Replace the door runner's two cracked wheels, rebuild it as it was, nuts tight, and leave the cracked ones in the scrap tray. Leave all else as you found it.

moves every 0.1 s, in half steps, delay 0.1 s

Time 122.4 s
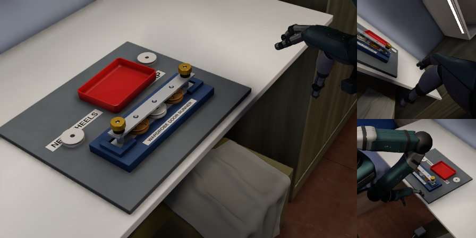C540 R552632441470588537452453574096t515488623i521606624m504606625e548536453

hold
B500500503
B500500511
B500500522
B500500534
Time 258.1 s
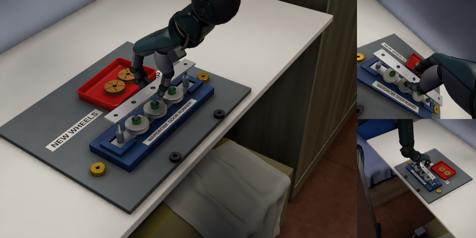C540 R481635432493600497421496561023t516528624i524566625m507566625e519496413

R500502500500498498500
R502506500502496498500
R502510500
R500512500
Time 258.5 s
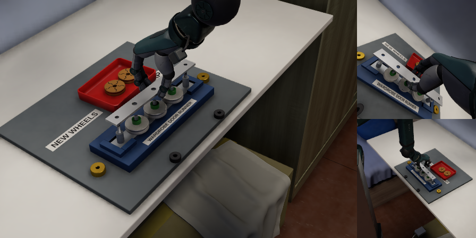C540 R482636432494600498420496560023t516528624i524566625m507566625e519496413

R498512500
R500512500
R502510500
hold
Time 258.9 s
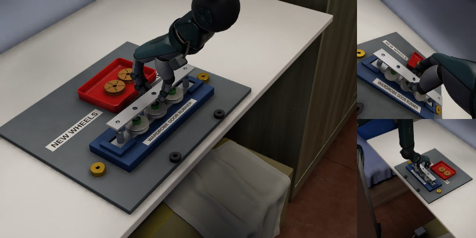C540 R482638432494600498420496560023t516528624i524566625m507566625e518499413

hold
hold
R498506500
R500514500
R500520500
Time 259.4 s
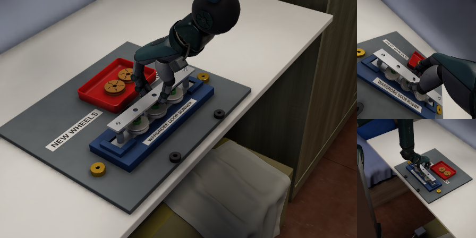C540 R481640432494600498420496560023t516528624i524566625m507566625e518501414

R500520500
hold
hold
hold
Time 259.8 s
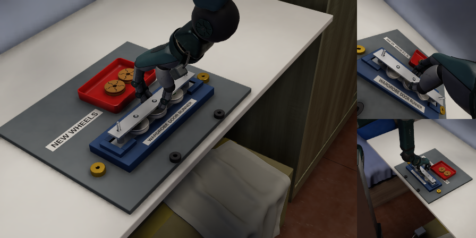C540 R481642432494600498420496560023t516528624i524566625m507566625e518504414

hold
Rt501507498i499496499m500497499
Rt499500500i500499500m500499500
Rt500498500i500502500m500502500
Rt500497500i500504500m500504500
hold
Ri500502500m500502500
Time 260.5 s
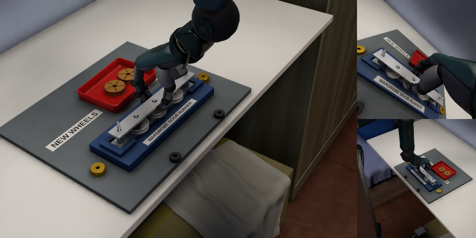C540 R481642432494600498420496560029t515525624i524569625m507569625e518504414

Rt500498500i500501500
Rm500501500
R502484500t500502500i500499500m499499500
R506458501500500498500t500508499i499497500m499497500
R528440502500502498500t500503500i500499500m500499500
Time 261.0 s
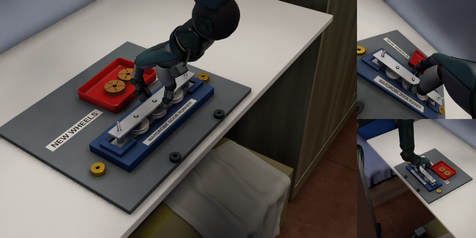C540 R482639432494600498420496560029t515526624i524569625m506569625e518500414

R562444503502506498500t500507498i500496499m500496499
R590470507502508498500t500496500i500501500m500501500
R602508508505510497500t500496501
R600542508503510496500m500502501
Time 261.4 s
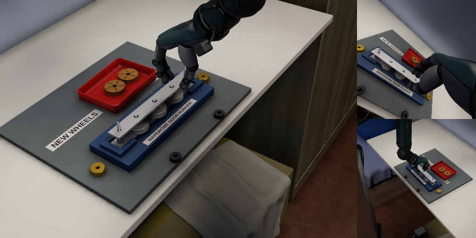C540 R498632433495600500423496564027t515527623i524568625m506568625e524493418

R592566507503510496500
R572568508503508496500t500499500
R548562505502506498500
R526542504
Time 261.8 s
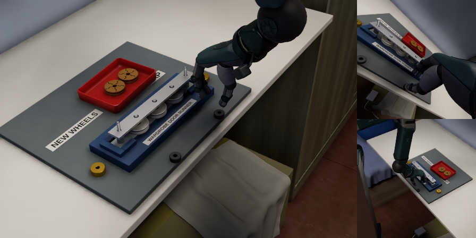C540 R512644434497600502427497568030t515524624i523569625m506569625e526503425

R510520501
hold
hold
hold
hold
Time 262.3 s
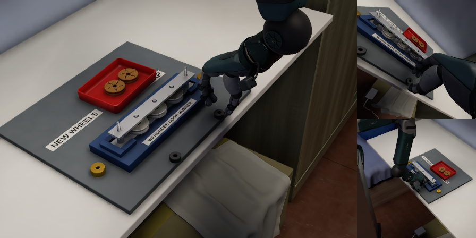C540 R514648434497600502428496569030t515524624i523569625m506569625e527509427

R500508500
R502516500500500498500
R502520500
R500518502500500500500t500504500i500496500m500496500
R500516500t500503499i500499500m500498499
